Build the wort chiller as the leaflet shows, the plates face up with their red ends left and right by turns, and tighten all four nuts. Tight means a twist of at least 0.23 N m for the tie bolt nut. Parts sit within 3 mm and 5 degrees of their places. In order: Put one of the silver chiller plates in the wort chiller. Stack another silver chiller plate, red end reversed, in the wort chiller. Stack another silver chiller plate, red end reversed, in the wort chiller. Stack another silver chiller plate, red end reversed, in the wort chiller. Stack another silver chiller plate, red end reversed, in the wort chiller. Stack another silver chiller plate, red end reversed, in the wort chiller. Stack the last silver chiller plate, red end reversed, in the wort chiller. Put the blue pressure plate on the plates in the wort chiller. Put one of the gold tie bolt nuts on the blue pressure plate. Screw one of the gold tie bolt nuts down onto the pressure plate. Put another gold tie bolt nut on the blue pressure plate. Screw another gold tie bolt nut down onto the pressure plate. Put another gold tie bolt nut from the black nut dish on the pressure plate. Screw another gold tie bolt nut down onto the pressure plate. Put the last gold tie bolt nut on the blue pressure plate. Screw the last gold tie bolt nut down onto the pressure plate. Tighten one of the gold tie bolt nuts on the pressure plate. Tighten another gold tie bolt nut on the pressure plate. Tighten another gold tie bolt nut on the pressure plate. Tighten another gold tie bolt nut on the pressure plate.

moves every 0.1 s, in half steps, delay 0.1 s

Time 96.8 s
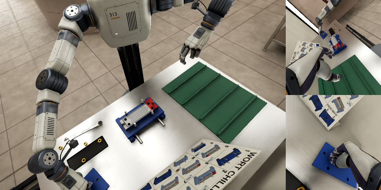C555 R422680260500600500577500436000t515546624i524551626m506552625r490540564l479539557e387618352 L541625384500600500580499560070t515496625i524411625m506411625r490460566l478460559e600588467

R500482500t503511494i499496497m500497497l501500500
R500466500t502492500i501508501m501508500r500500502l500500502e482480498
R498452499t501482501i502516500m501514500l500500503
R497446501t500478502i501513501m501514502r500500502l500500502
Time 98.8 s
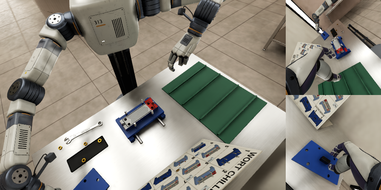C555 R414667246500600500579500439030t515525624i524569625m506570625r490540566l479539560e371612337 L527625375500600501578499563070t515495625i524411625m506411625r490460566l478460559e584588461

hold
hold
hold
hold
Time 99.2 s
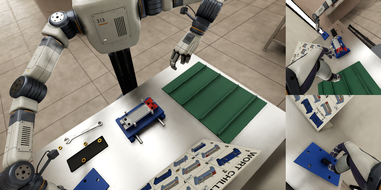C555 R415666247500600500579500439030t515525624i524569625m506570625r490540566l479539560e371612338 L529625377500600500578500563070t515495625i524411625m506411625r490460566l478460559e585588462

hold
hold
hold
hold
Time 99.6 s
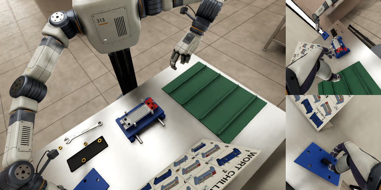C555 R415666248500600500579500439030t515525624i524569625m506570625r490540566l479539560e371612338 L529625377500600500578500563070t515495625i524411625m506411625r490460566l478460559e585588462

R499520497500504500500
R499538497500506500500
R500550500500506500500
R501552498500504500500
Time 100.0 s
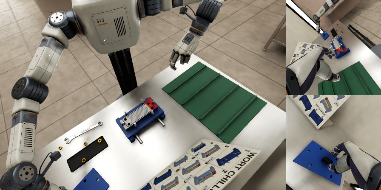C555 R415671247500600500578500437030t515525624i524569625m506570625r490540566l479539560e372614338 L529625377500600500578500563070t515495625i524411625m506411625r490460566l478460559e585588462

R500548500
R501538498500502500500
R500522500
hold
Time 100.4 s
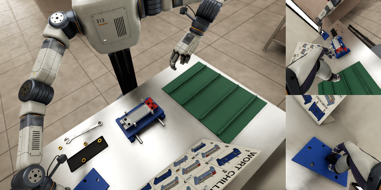C555 R415680247500600501576500436030t515525624i524569625m506570625r490540566l479539560e376618338 L529625377500600500578500563070t515495625i524411625m506411625r490460566l478460559e585588462

hold
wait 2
Rt500505500i500496500m500495500
hold
Ri500496500m500495500
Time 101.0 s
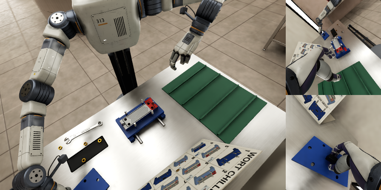C555 R415680247500600500576500436028t515526624i524569625m506569625r490540566l479539560e376618338 L529625377500600500578500563070t515495625i524411625m506411625r490460566l478460559e585588462

Rt500504500i500496500m500495500
Ri500496500m500495500
Rt500503500i500496500m500495500
Rt500504500i500496500m500500499
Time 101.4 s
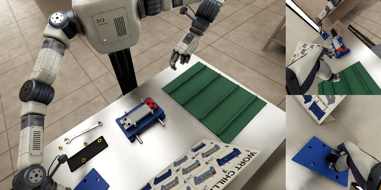C555 R415680247500600500576500436017t515531624i524563625m506562625r490540566l479539560e376618338 L529625377500600500578500563070t515495625i524411625m506411625r490460566l478460559e585588462

Ri500496500m500501499
Rt500504499i499499500m500496499
Rt501512496i498494498m499491498r500501498l500500498
Rt502521492i498489496m499488496r500500497
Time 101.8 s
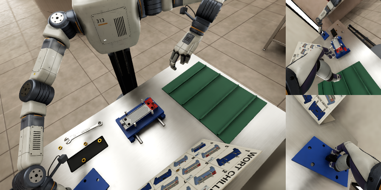C555 R415680247500600500576500436013t515533624i524561626m507561625r490540566l479539560e376618338 L529625377500600500578500563070t515495625i524411625m506411625r490460566l478460559e585588462

Rt502522491i498488495m499488494r500500497l501500497
Rt502523491i498488496m499487495r500500497
Rr500500497l501501498
R500494500m500487495r500500497l500500498
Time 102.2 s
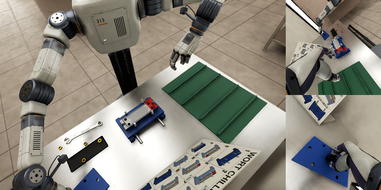C555 R415680247500600500577500436011t515535624i523560625m506560625r490540562l479539556e376618338 L529625377500600500578500563070t515495625i524411625m506411625r490460566l478460559e585588462

R500486500m500487494r500500497l500500498
R500472500
R502454501r500501497l500501498
R510436514
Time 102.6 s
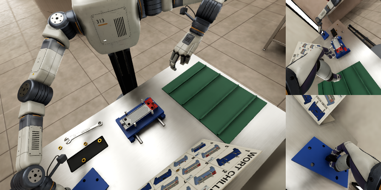C555 R415678247500600501576501435011t515534624i523560625m506560626r491540559l479540554e375618338 L529625376500600500578500563070t515495625i524411625m506411625r490460566l478460559e585588462

R522424530498502499500
R535426549500504500500r499501499l500501498e434472514
R543436562501504498500e438474516
R547442570501504498500e446478516
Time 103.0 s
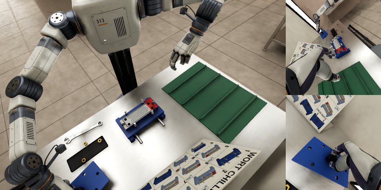C555 R420665254500600500575500434011t515534624i523560625m506560626r490541557l478541552e365613340 L529625376500600500578500563070t515495625i524411625m506411625r490460566l478460559e585588462

R546444572500506500500r500502499e458480514
R550440573500506500500e467478510
R551444575500504500500e477480507
R554456579501504498500e484484505
